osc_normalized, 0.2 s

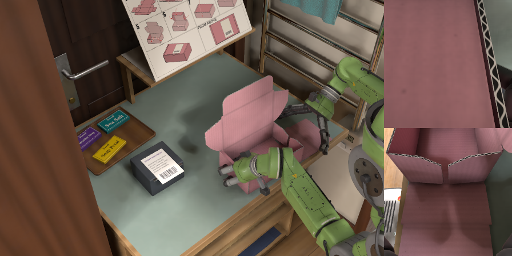R 513 -109 31, 3 78 -63, 100 -4 0, 126, tips 18 -100 128, 18 101 130, -18 101 130, -18 -101 130. L 551 141 20, 70 4 -71, 0 100 5, 8, tips 19 18 128, 18 -6 127, -18 -6 127, -18 15 130. Base. Camera -138 783 1140, 57 -42 -71, -62 -78 -4

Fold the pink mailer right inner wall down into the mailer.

[-0.014, -0.206, 0.085, -0.404, 0.011, 0.013, -1.00, 0.000, 0.000, 0.000, 0.000, 0.000, 0.000, 0.000, 0.000, 0.006, 0.000, 0.000, 0.000, 0.000, 0.000, 0.000, 0.000, 0.000, 0.000, 0.92, 0.000, 0.000, 0.000, 0.000, 0.000, 0.000, 0.000, 0.000, 0.000, 0.000, 0.000, 0.000, 0.000, 0.000, 0.000]
